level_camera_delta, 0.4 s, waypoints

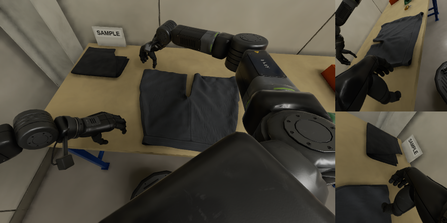R -93 484 616, -3 100 1, -79 -3 61, 56, tips 15 12 124, 21 82 126, 4 83 125, -12 83 122, -28 85 109. L -189 476 193, 7 100 5, -80 9 -59, 55, tips 15 -12 124, 21 -82 126, 4 -82 125, -12 -83 121, -27 -85 109. Base. Head -32 56. Camera 581, 1 84 54, 100 -2 0

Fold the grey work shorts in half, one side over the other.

R475525525498489497500t500500500m500500500r500500500l500501500 L602533526500536500501t500500500i500500500m500500500r500500500 B500500500
